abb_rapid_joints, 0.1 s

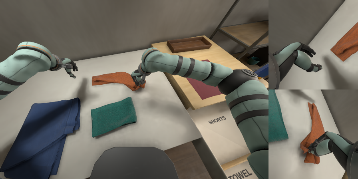R joints 84 43 -64 103 92 -86 53, 519 -21 811, -14 -16 -98, 64 73 -22, 0, tips 11 34 104, 18 39 104, 3 40 106. L joints 47 74 -21 117 82 -99 86, 554 327 867, 0 0 -100, -98 -19 0, 40, tips 13 -13 105, 18 -66 106, 3 -66 105. Torso joints 140. Base. Head 0 42. Camera 213 1 1233, 54 0 -84, 0 -100 0
T_ROB_R: MoveAbsJ [84.1,42.9,-63.7,103.0,92.4,-85.6,53.1], vmax, fine, tool0;
T_ROB_R: g_MoveTo 0.0;
T_ROB_R: Set_thumb [11.3,34.0,104.2];
T_ROB_R: Set_index [17.8,38.8,104.4];
T_ROB_R: Set_middle [3.2,40.2,105.7];
T_ROB_L: MoveAbsJ [46.9,73.9,-21.1,116.8,82.2,-98.8,86.1], vmax, fine, tool0;
T_ROB_L: g_MoveTo 40.1;
T_ROB_L: Set_thumb [12.9,-13.0,104.6];
T_ROB_L: Set_index [18.0,-65.7,105.6];
T_ROB_L: Set_middle [3.3,-65.8,105.3];
Set_torso [140.1];
Set_base [0.0,0.0,0.0];
Set_head [-0.1,41.9];

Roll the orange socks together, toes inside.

T_ROB_R: MoveAbsJ [86.7,40.3,-65.1,98.6,96.1,-88.3,52.9], vmax, fine, tool0;
T_ROB_R: Set_thumb [16.3,62.9,88.1];
T_ROB_R: Set_index [14.9,20.3,93.6];
T_ROB_R: Set_middle [4.4,28.7,99.1];
T_ROB_L: MoveAbsJ [46.8,73.9,-21.1,116.8,82.2,-98.8,86.1], vmax, fine, tool0;
T_ROB_L: g_MoveTo 39.7;
T_ROB_L: Set_thumb [12.8,-12.8,104.7];
T_ROB_L: Set_index [18.0,-65.7,105.7];
T_ROB_L: Set_middle [3.2,-65.6,105.3];
Set_base [0.0,-0.1,0.0];
